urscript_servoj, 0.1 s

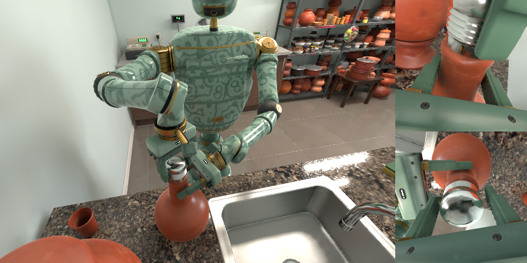R joints 93 35 -77 76 -140 129 141, 543 -237 282, 0 0 -100, 54 -84 0, 69. L joints 56 -8 -60 58 -101 27 -53, 544 -244 210, 33 -92 -20, -94 -33 0, 57. Torso joints 450. Camera 884 -240 655, -79 14 -60, 20 98 -3
servoj([1.6186, 0.6068, -1.3354, 1.3206, -2.4465, 2.2600, 2.4689]) # right
rq_move(96) # right
servoj([0.9797, -0.1483, -1.0527, 1.0085, -1.7672, 0.4729, -0.9176]) # left
rq_move(123) # left
set_torso([0.450])

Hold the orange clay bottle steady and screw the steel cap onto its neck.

servoj([1.6624, 0.6128, -1.4085, 1.3178, -2.3602, 2.1977, 2.0631]) # right
servoj([0.9799, -0.1498, -1.0510, 1.0037, -1.7646, 0.4726, -0.9224]) # left
rq_move(147) # left
